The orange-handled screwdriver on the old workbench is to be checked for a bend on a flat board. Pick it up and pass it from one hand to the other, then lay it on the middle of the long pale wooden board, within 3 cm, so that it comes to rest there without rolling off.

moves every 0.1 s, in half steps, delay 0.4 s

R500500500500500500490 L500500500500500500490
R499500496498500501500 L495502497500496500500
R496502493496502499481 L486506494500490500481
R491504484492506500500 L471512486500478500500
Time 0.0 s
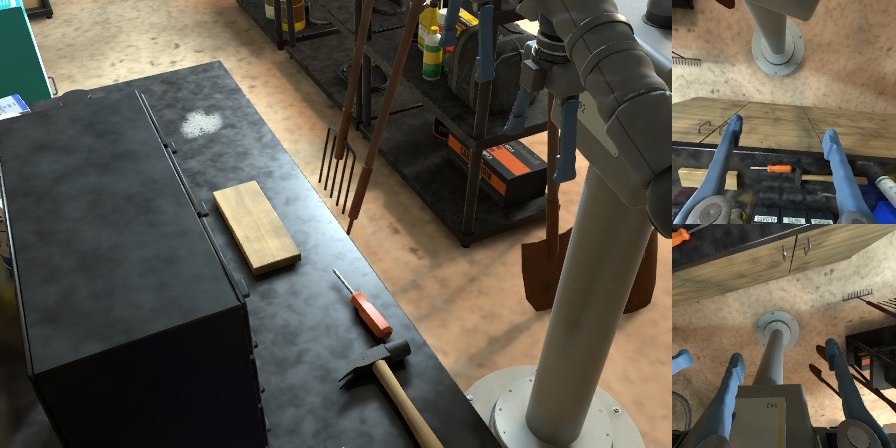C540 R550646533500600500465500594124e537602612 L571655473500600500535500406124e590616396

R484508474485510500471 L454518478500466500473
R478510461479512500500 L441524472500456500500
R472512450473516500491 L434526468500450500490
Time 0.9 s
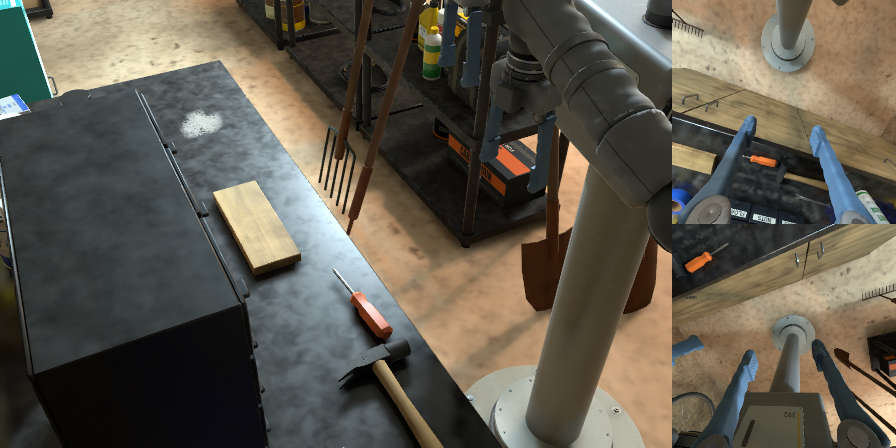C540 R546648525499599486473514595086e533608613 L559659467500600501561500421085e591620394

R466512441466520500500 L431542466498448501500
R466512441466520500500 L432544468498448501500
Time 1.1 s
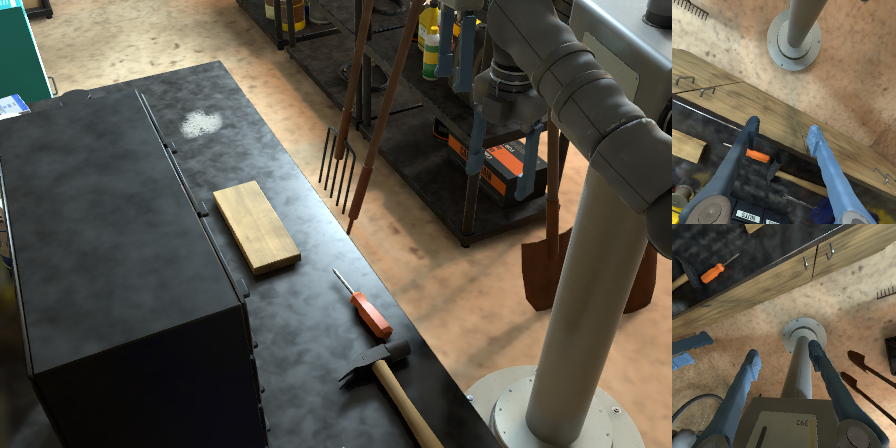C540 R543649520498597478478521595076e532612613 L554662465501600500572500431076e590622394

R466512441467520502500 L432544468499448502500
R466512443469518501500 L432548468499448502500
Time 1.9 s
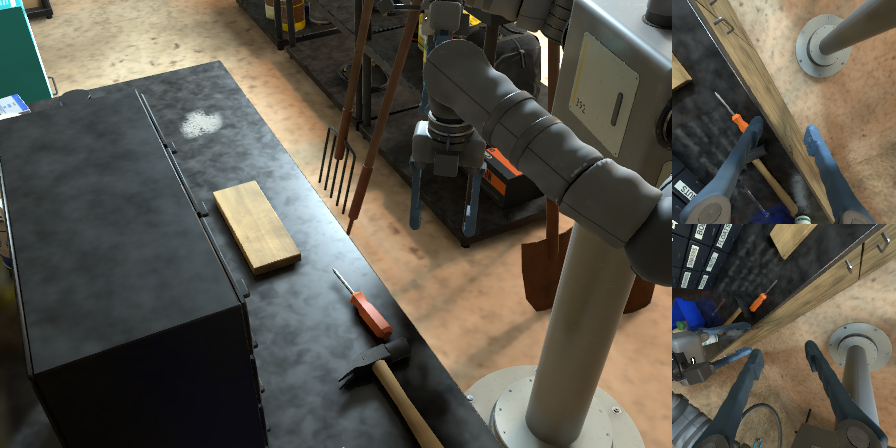C540 R532653502490584447496553585066e526628613 L532676455500600500598500481066e586631394

R466512443469518501500 L432560468499448502500
R467510447469518501500 L432562468499450502500
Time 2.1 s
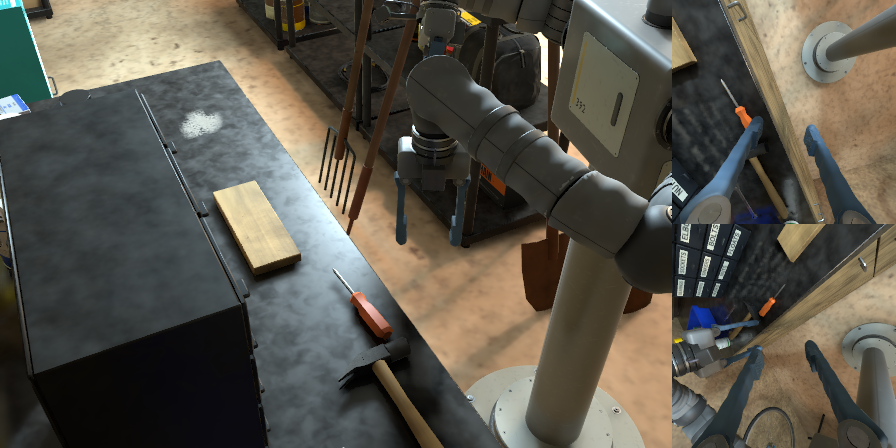C540 R529654497487579441500560580066e525632613 L526680452501600501600499496066e584634395

R472508454473514500500 L436558469498452501500
R479508465479512500500 L446552472500460500500
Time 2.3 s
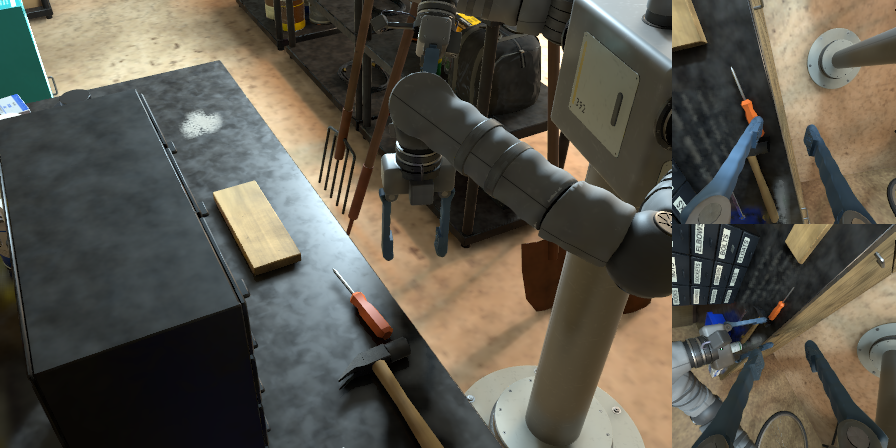C540 R527655493483574435504567574066e525636612 L521684449501600500599499510066e582637396

R487504477485508500500 L460538479501470502500
R492504488 L476524488501482502500
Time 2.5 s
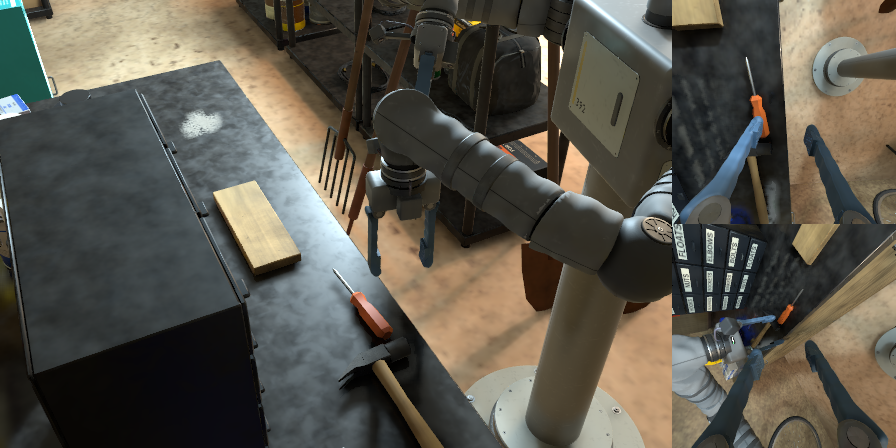C540 R524656488479568429508573568066e524641611 L516689447500600500597500524066e580639397

R496502495 L488512493
hold
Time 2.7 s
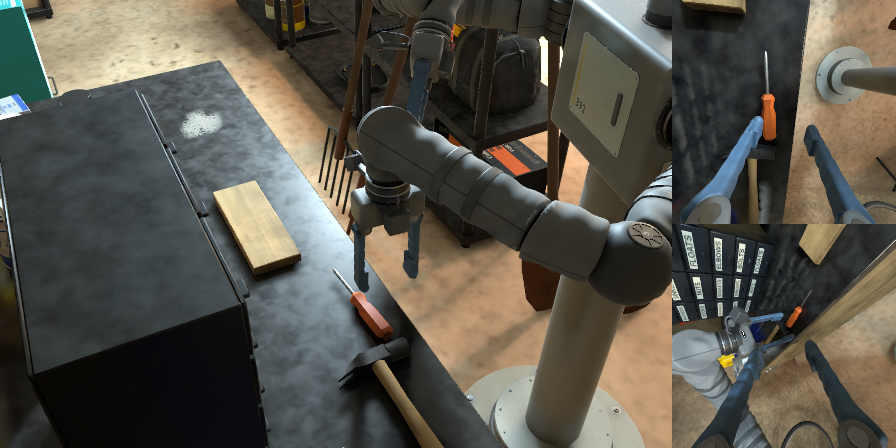C540 R521657484476562425510578562066e523645610 L510693445500600500593499537066e578642399

R499500498 L498502499
hold
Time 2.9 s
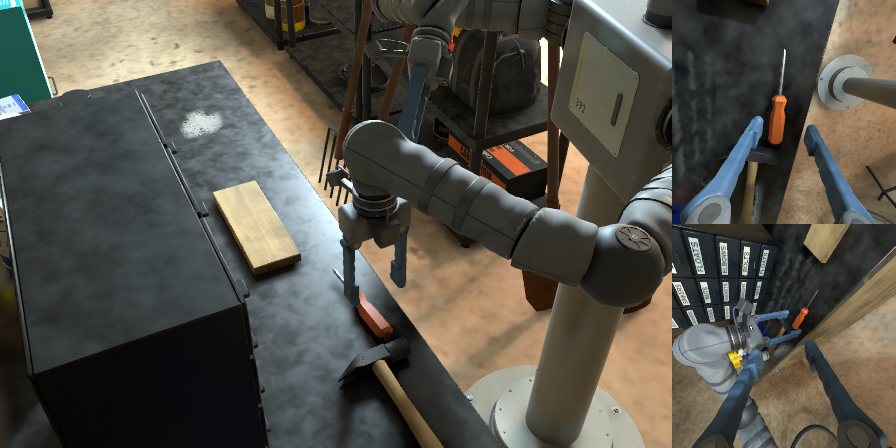C540 R520657482474559423512581558066e523647609 L506697443501600500589499546066e577645400

hold
L500502500
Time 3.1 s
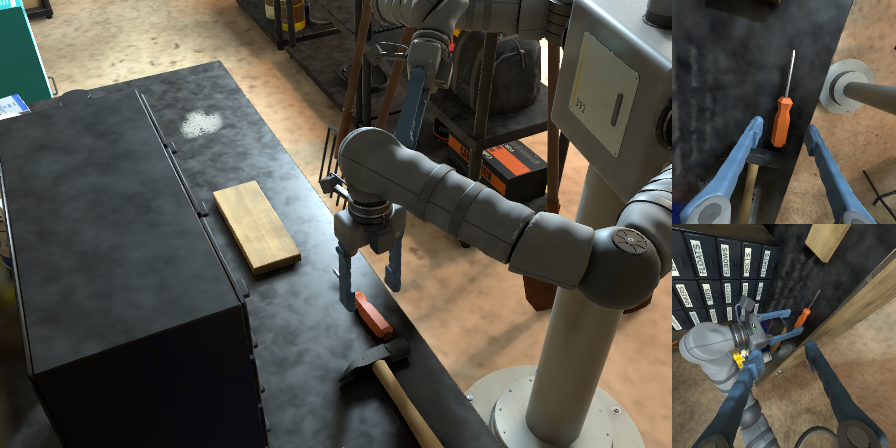C540 R520658481473557423513582556066e523648609 L505698442500600501587499549066e576645400

L500518500
L498536501
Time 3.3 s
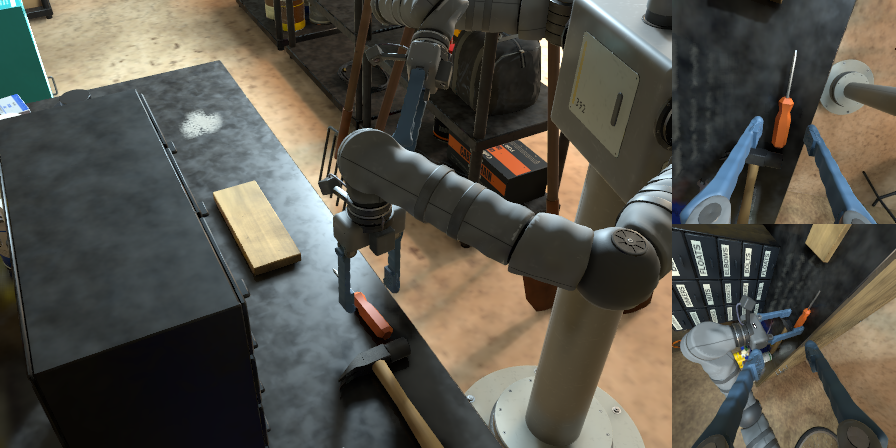C540 R520658481473557422512582556066e523648609 L505699442500600500587500550066e576646400

L498552501
L496556501
L498548501e499534502
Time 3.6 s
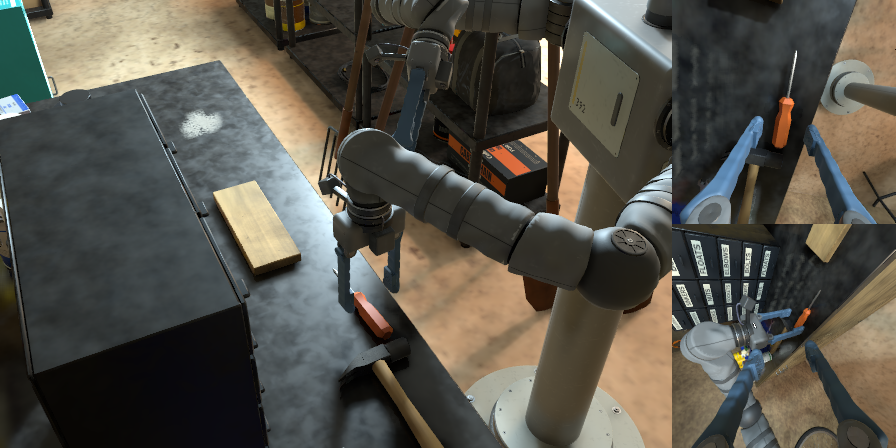C540 R520658481473557422512582556066e523648609 L505699442500600500587500550066e576646400

L498536501
L500522500
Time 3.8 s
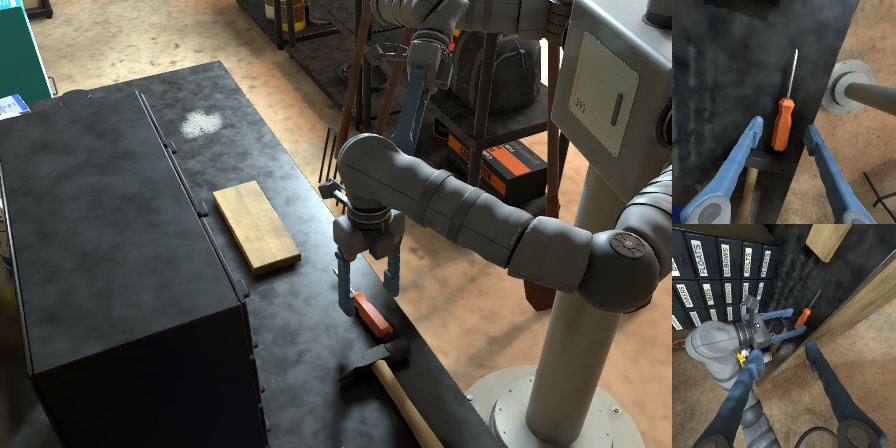C540 R520658481473557422512582556066e523648609 L505702442500600500587500550066e576647400

L500514500
hold
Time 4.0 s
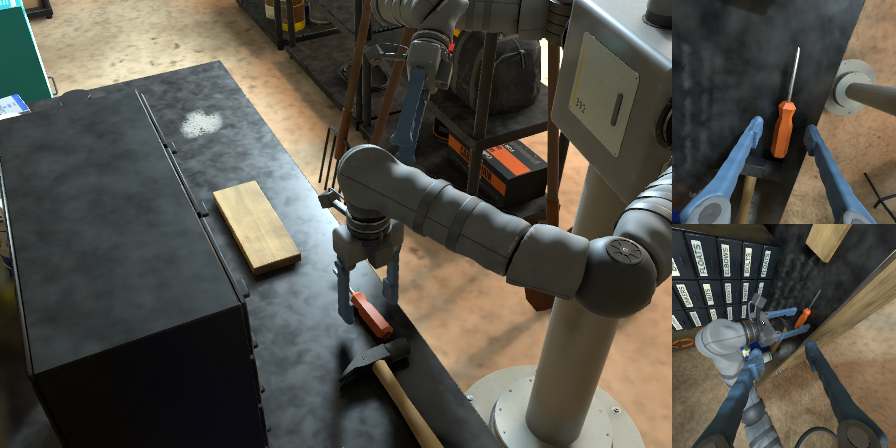C540 R520658481473557422512582556066e523648609 L504706442500600500587500550066e576649400

hold
hold
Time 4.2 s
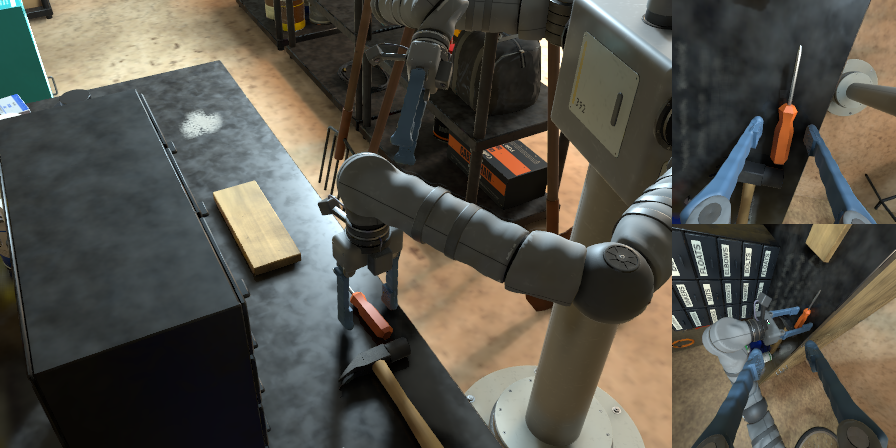C540 R520658481473557422512582556066e523648609 L504709442500600500587500550066e576652400

L500502500500500500460
L500502500500500500460
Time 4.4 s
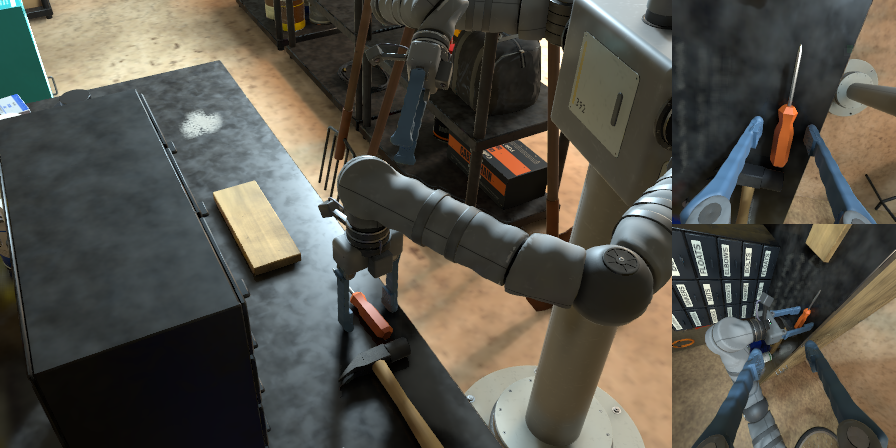C540 R520658481473557422512582556066e523648609 L504710442500600500587500550066e576653400

L500504500500500500460
L500504500500500500460
L500502500500500500465
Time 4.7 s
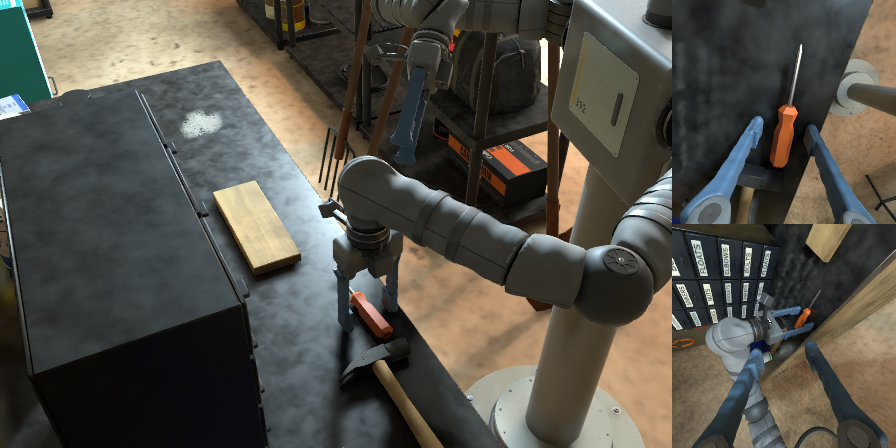C540 R520658481473557422512582556066e523648609 L504710442500600500587500550066e576653400

hold
hold
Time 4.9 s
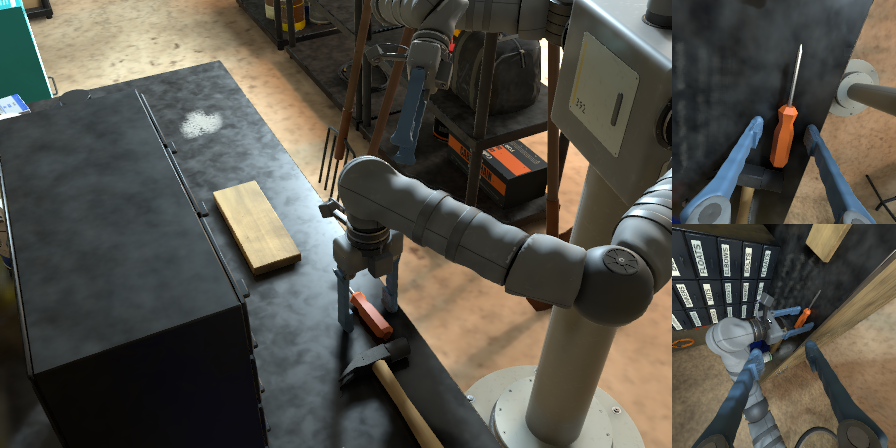C540 R520658481473557422512582556066e523648609 L504710442500600500587500550060e576653400

hold
hold
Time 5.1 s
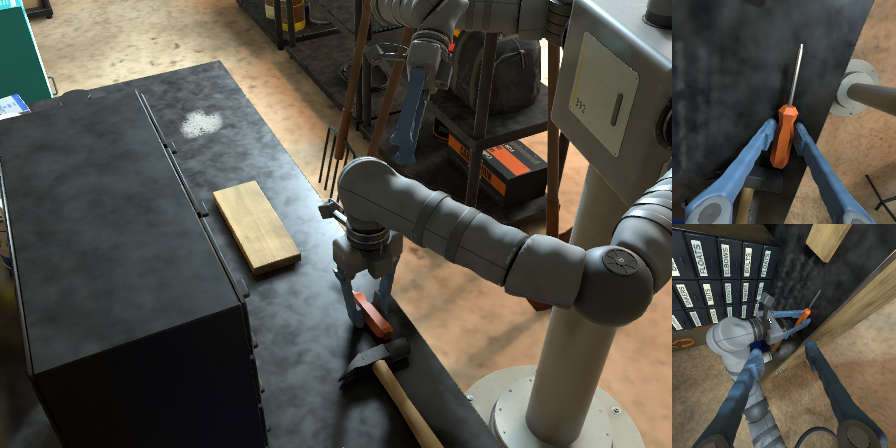C540 R520658481473557422512582556066e523648609 L504710442500600500587500550026e576653400

hold
L500494500
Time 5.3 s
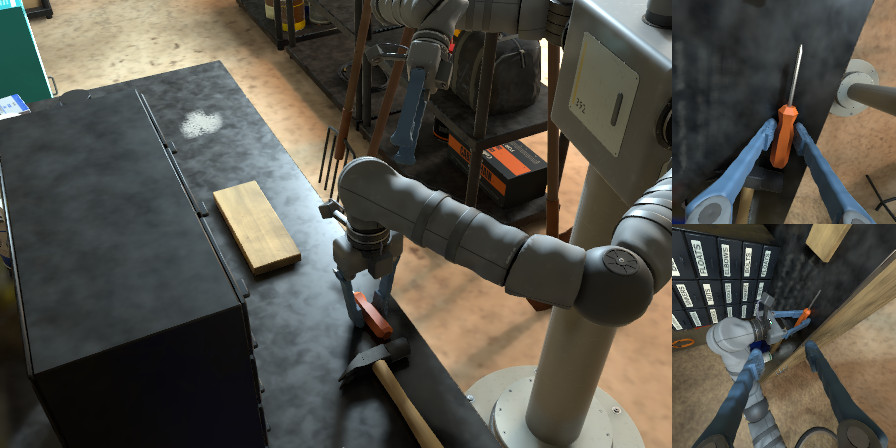C540 R520658481473557422512582556066e523648609 L504710442500600500587500550024e576653400

L500486500500498500500
L500470500501494498500
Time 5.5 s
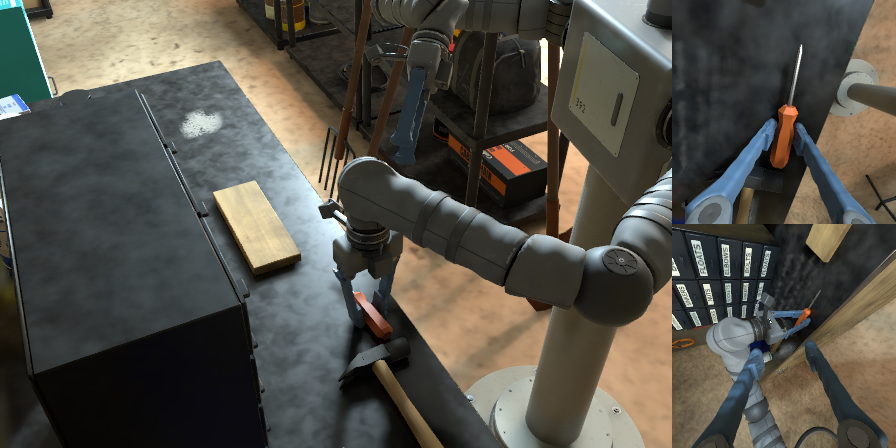C540 R520658481473557422512582556066e523648609 L504710442500600500587500550023e576653400

L499452502505486494500
R494504495498502501500 L495430506508478493500
R488508487 L490412509510470491500
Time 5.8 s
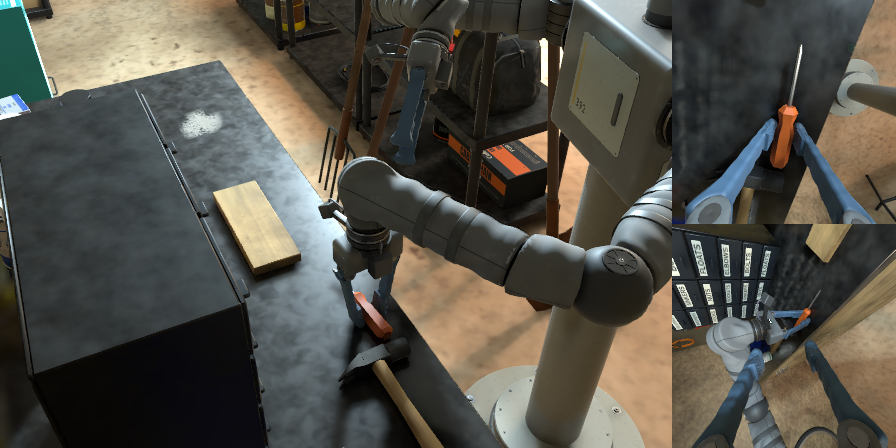C540 R520658481473557422512582556066e523648609 L504710442500600500587500550023e576653400

R477516471494504500500 L485400513513464488500
R464524456492506500500 L478398517515460487500
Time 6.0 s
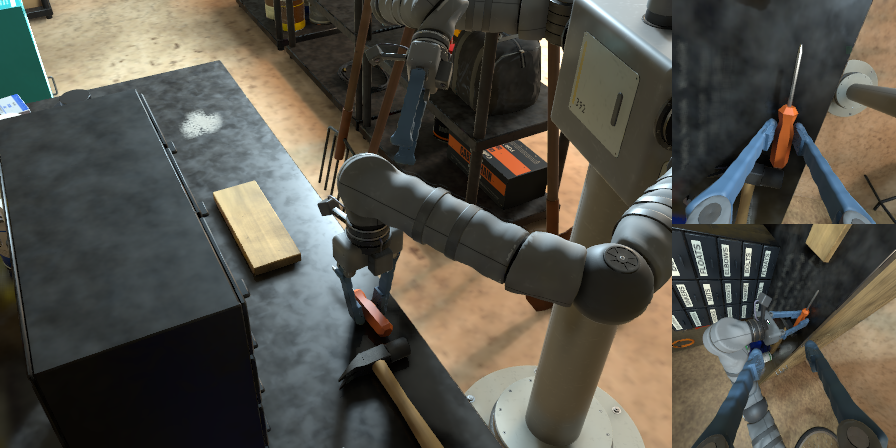C540 R520658481473557422512582556066e523648609 L504708442500600501586499551023e576652400

R450536438487508500500 L469404522515456487500
R438542425484510501500 L462416528515456487500
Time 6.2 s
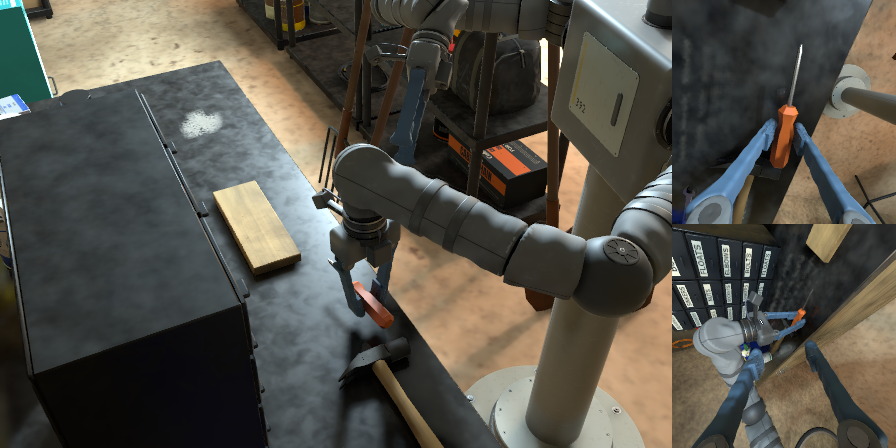C540 R519658480473557422512582556066e523648609 L504703442502600503583496556023e576650401

R432548418482510501500 L452430533514454485500
R432548420482510501500 L446446537516454485500
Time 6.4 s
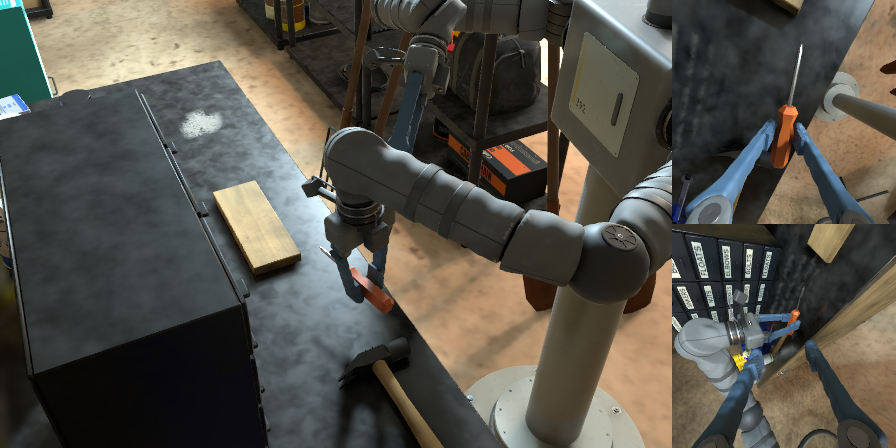C540 R517659478472556422513583555066e523649608 L503695443505600507576492564023e574646402

R443540434484510501500 L443462540515458487500
R457530448488508502500 L444476538514462490500
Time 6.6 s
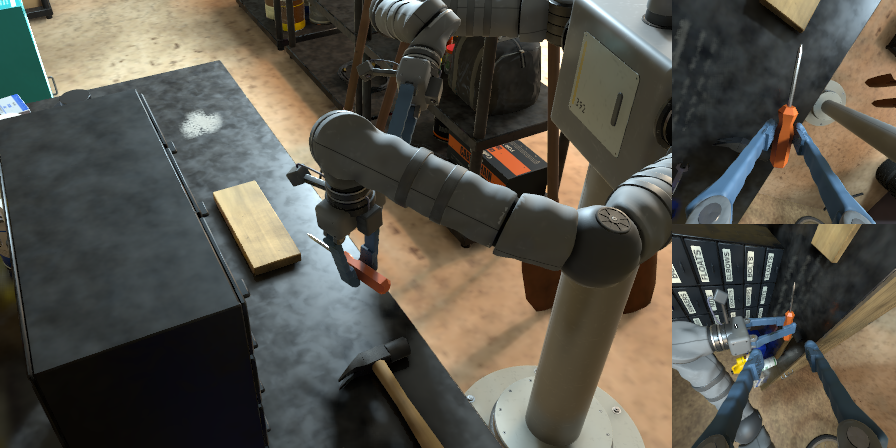C540 R513662473471553421514584552066e522652605 L500687445508599512568486572023e571641405

R474518468492506500500 L457486530508472493500
R484510482 L470492519505482496500
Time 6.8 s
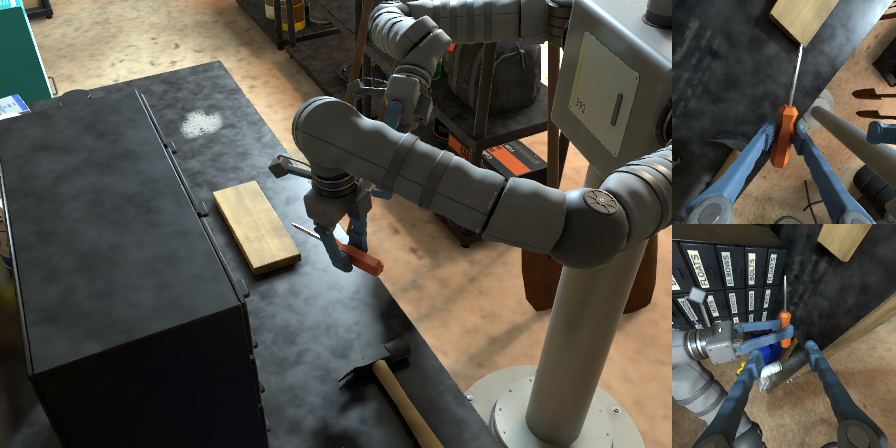C540 R508665467468549419515587547066e521657600 L496681447510598517557480579023e568638410

hold
hold
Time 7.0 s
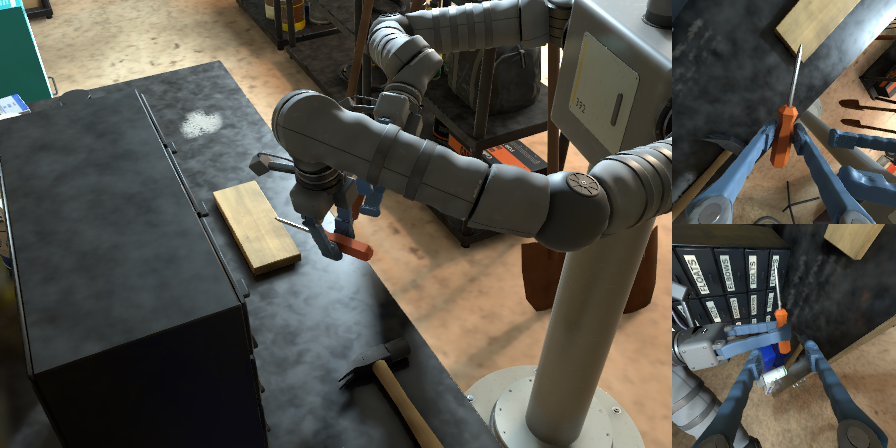C540 R503669461466546418517589543066e521662596 L492679451512597523547474585023e564636415

L498500501
hold
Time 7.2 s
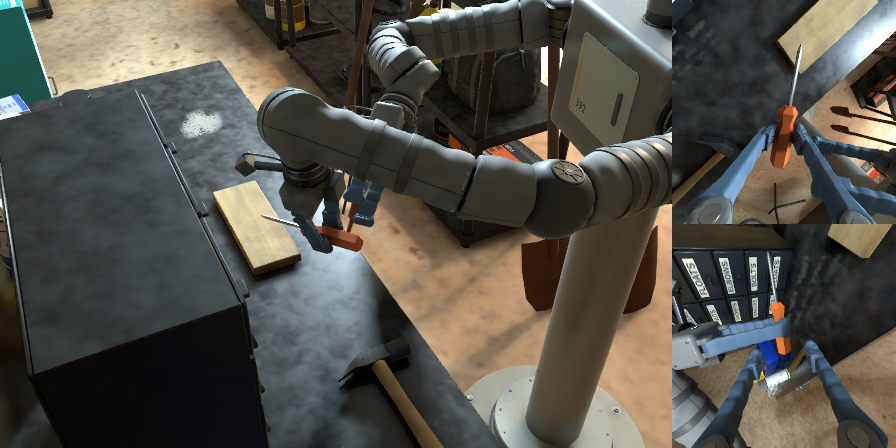C540 R501670459465544417517590541066e522665593 L488678453512596526539471587023e561635421

hold
R495508485
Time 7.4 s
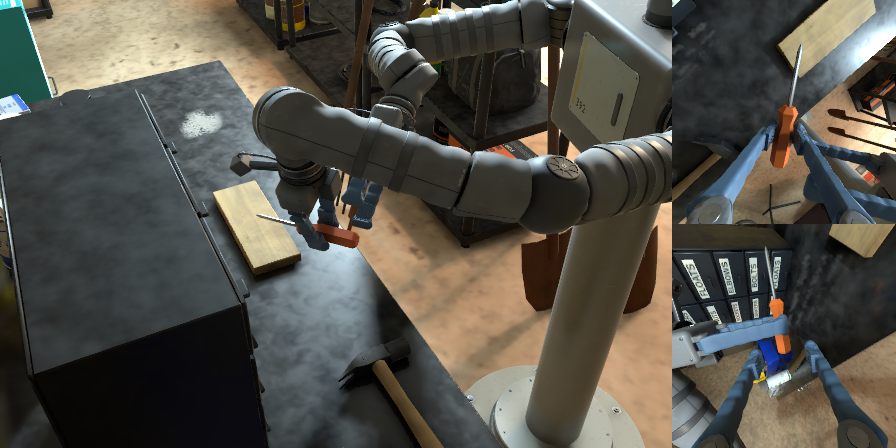C540 R500670458465544417517590540066e522666592 L487677454512596527537471588023e560635423

R489514472
R485522457
R482524453
R484520461498500501500
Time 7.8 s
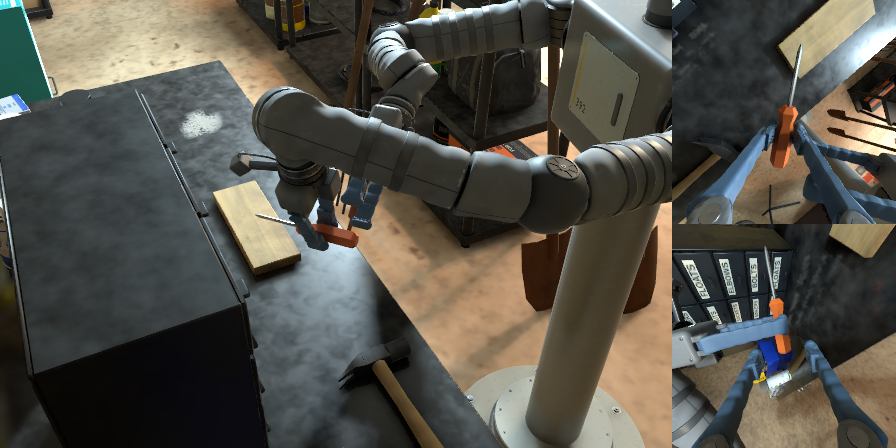C540 R500670458465544417517590540066e522666592 L487677454511596527537471588023e560635423

R489516472
R493508483
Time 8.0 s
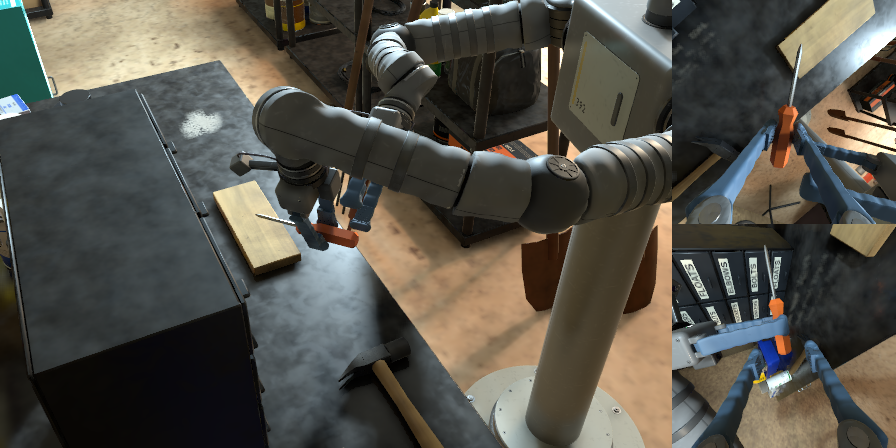C540 R500671456465544417517590540066e522666591 L487677454512596527537471588023e560635423

R497504489
R496502495 L500500500
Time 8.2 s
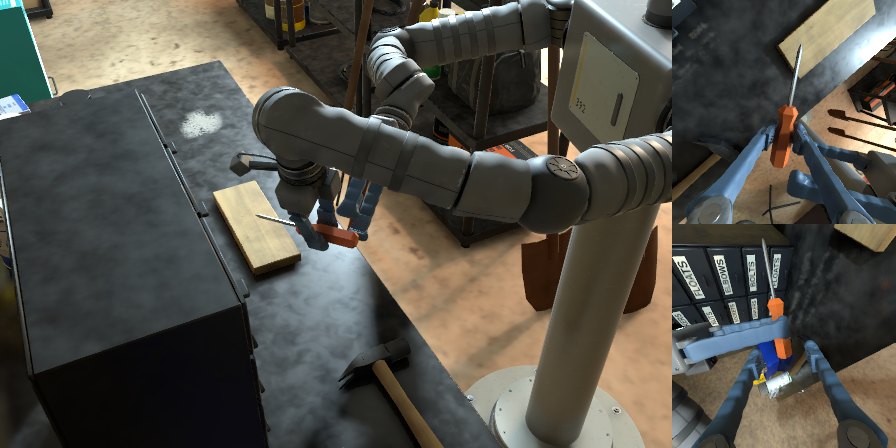C540 R498673453465544417517590540066e522667587 L487677454512596527537471588023e560635423

hold
hold
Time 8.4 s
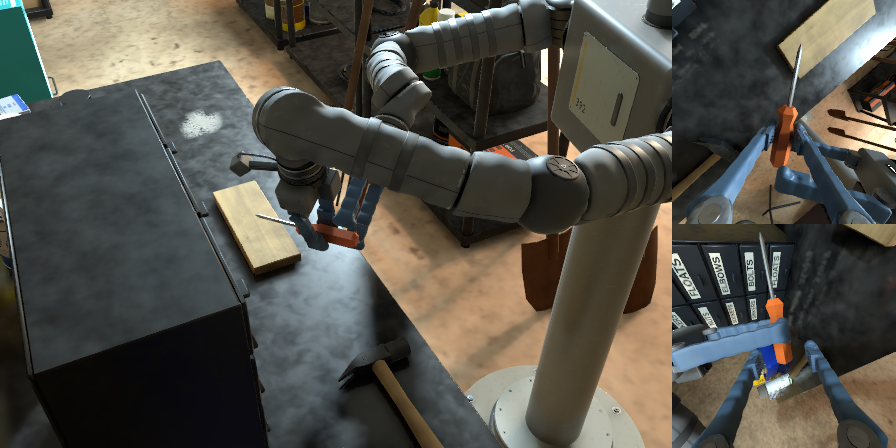C540 R497675450465543417517590540066e522668585 L487677454512596527537471588023e560635423

R500500500500500500460
R500500500500500500460
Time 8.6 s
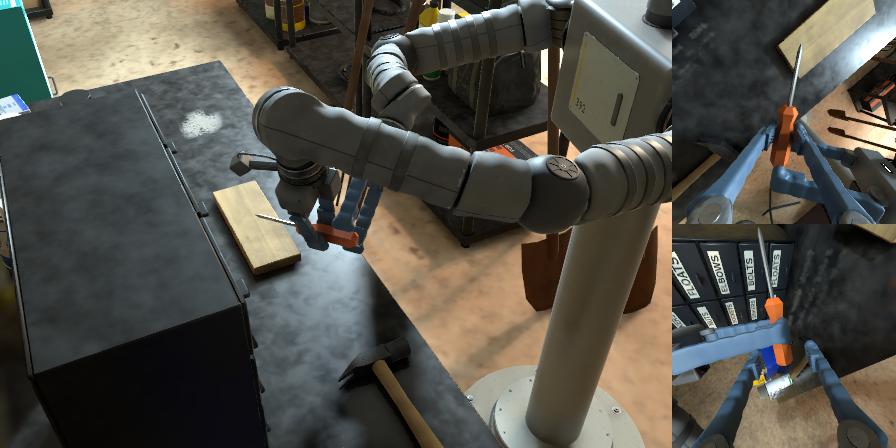C540 R497675449465543417517590540066e522669584 L487677454512596527537471588023e560635423

R500500500500500500460
R499500498500500500460
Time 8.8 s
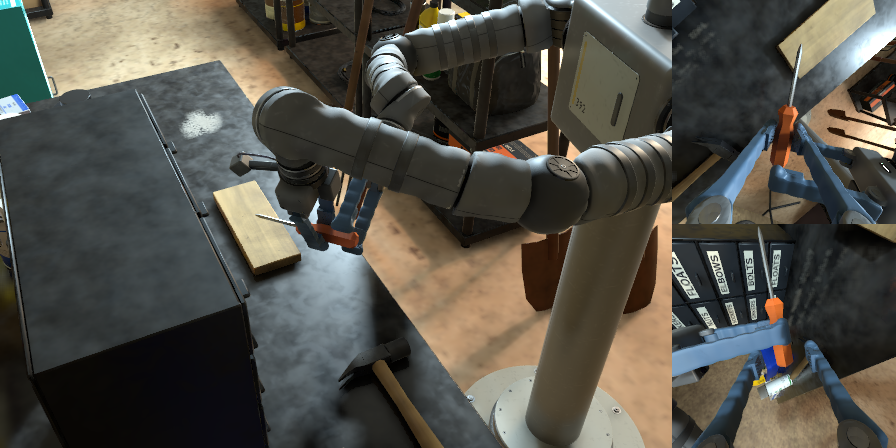C540 R497675449465543417517590539066e522669583 L487677454512596527537471588023e560635423

R499500498500500500460
R500500500500500500474
R500500500
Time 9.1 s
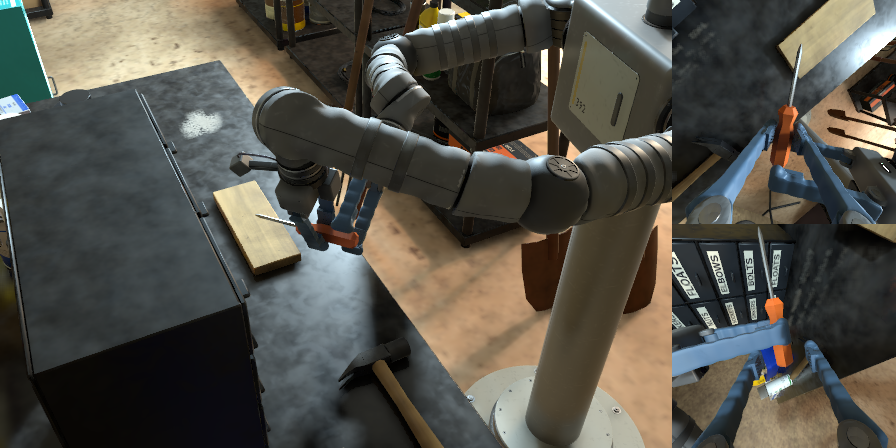C540 R497675449465543417517590539065e522669583 L487677454512596527537471588023e560635423

L500498500502500499500
hold
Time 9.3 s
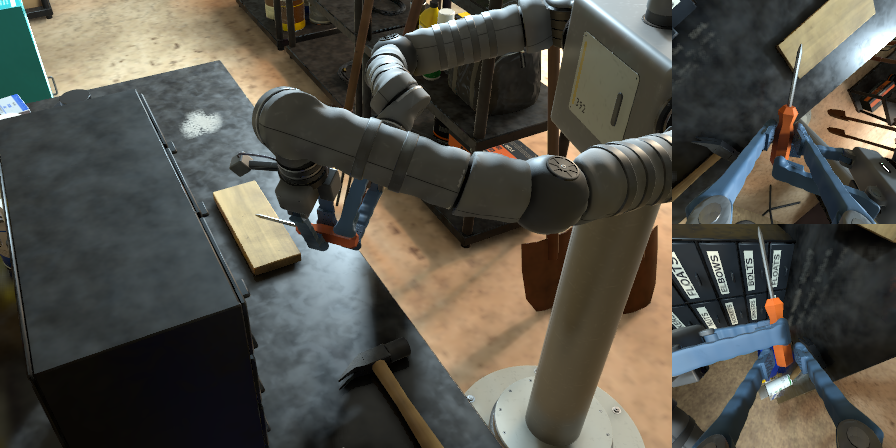C540 R497675449465543417517590539026e522669583 L487677454511596527537471588023e560635423

L500500500
hold
